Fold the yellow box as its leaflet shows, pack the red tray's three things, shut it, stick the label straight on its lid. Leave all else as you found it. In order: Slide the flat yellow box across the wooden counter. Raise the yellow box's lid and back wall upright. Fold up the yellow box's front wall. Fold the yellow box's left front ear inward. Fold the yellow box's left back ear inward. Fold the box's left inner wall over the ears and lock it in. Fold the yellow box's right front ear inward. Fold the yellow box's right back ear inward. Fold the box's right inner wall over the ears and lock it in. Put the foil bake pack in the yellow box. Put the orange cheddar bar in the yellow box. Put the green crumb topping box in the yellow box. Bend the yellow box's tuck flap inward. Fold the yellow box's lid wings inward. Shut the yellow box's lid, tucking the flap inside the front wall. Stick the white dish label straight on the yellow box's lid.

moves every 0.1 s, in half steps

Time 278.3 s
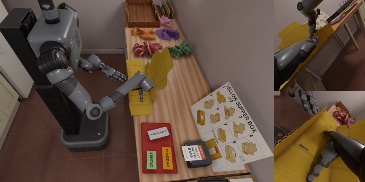C551 R524733432502600495488505599096t519468613i533640600m506650605r479638603e457682362 L474729456535593487413537532028t558397574i533358597m506347601r479360603e355676496

L489508496498500494500r500497496
L492510497498500494500
L492510497498500494500
L492510497498500494500r500496495
L492510497498500494500
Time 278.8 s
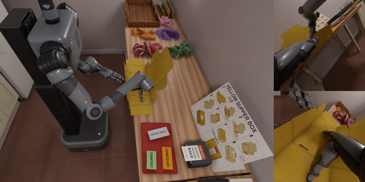C551 R524733432502600495488505599096t519468613i533640600m506650605r479638603e457682362 L471731455541590485415544531028t558397574i533358597m506347602r479360603e352672492

L495510497499500496500
L495512497498500494500
L492510497498500494500
L485510497499500496500
L474506501497500497500
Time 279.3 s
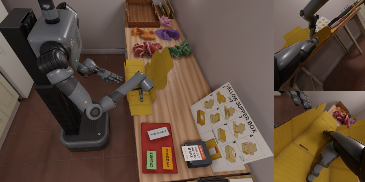C551 R524733432502600495488505599096t519468613i533640600m506650605r479638603e457682362 L468733454546587484418549530028t558397574i533358597m506347602r479360602e349669489

L463500506
L456492517
L458488525
L476492518500500500500
hold
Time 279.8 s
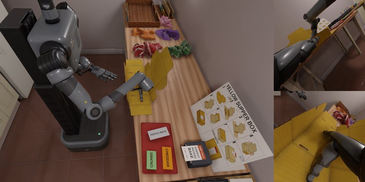C551 R524733432502600495488505599096t519468613i533640600m506650605r479638603e458682362 L458731458547587483418550529028t558397574i533358597m506347602r479360602e342660491

hold
L503502500
hold
Lt501502502i499504504m500506506
Lt499508509i499512512m500547525r502523514
Lt494515516i497524520m500597508r507576513
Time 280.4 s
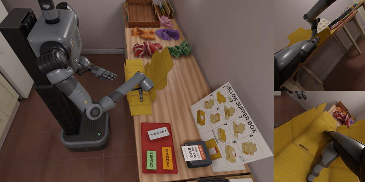C551 R524733432502600495488505599096t519468612i533640600m506650605r479638603e458682362 L458732458547587483418550529022t558399577i533362601m506358612r479362605e342660491

Lt484520517i497527519m500603462r509601476
Lt480516511m500566440r506576442
Lt486513507
Lt491506502i500504502
Lt497504500m500500495r500499493
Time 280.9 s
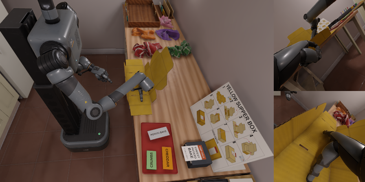C551 R524733432502600495488505599096t519468613i533640600m506650605r479638603e458682362 L458732458547587483418550529000t538421594i530389620m506460567r487463562e342660491

L504500507501502502500t497501498
L507496547504512505500t499501500r500500499
L511492591505522509500t499501501
R497522497 L516488613506528510500
L517486615508528512500
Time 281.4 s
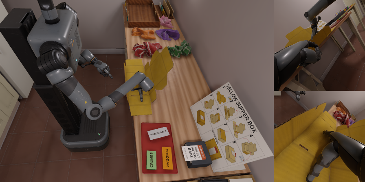C551 R524733432502600495488505599096t519468612i533640600m506651605r479638603e458682361 L459730474540590480421545543000t535423594i530390621m506460565r487462560e348660522

L516486610509528511500
L516486608509528511500
L515486609509526511500
L518488603506526510500
L534492582505524509500
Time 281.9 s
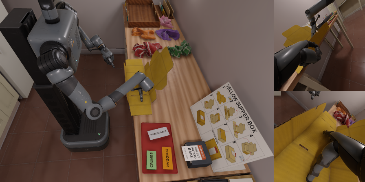C551 R524733432502600495488505599096t519468612i533640600m506650605r479638603e457682361 L462726502525594477432534565000t535423594i530390621m506460565r487462559e373635558

L552496553505516506500
L574504521505508503500
L588510495503504503500
L580506497499504498500
L562498507495504494500
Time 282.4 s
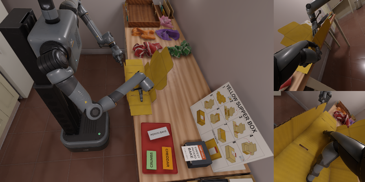C551 R524733432502600495488505599096t519468612i533640600m506651605r479638603e457682361 L480727508520595477437531572000t535423594i530390621m506460565r487462559e395634566

L550498509492504494500
L549500508492506494500
L552502502495508494500
L554504495496512495500
L552506487495516497500
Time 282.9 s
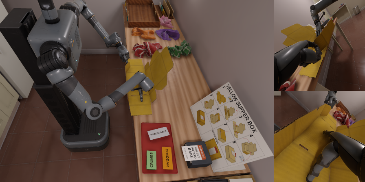C551 R524733432502600495488505599096t519468612i533640600m506650605r479638603e458682361 L492727509524592470444538573000t535423594i529390621m506460565r487462559e405640566

L551506482496518498500
L547506475500520500500
L543506470501522502500
L536504466504526502500i500499499
L533504461505528503500
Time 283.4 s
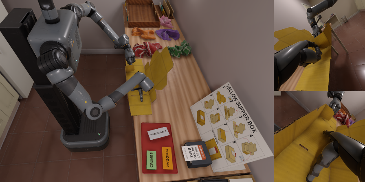C551 R524733432502600495488505599096t519468612i533640600m506651605r479638603e457682361 L504729502517592464462540584000t535423594i529391621m506460565r487462559e422646563

L524502455505530503500
L516502452505532503500
L506500452505532503500
L497500457504530502500
L496500474504518502500
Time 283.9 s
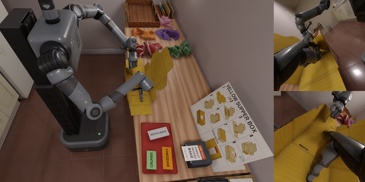C551 R524733432502600495488505599096t519468612i533640600m506651605r479638603e457682361 L506729489505594465487535593000t535423594i530390620m506460565r487462559e437647559

Li500500501
hold
L503502500500500500500i500499500
hold
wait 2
L503502500
